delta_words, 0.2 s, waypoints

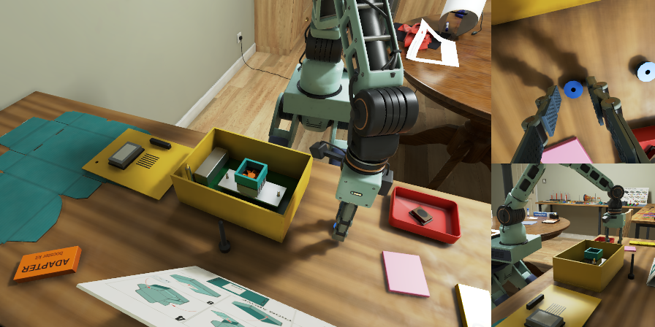R 185 513 327, 0 100 -1, 38 1 92, 40. Base. Camera 545, -3 71 71, 100 4 0

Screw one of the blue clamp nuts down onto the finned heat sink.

R left 1 down 3 away 1 tipaway 0 open 1 B500500500
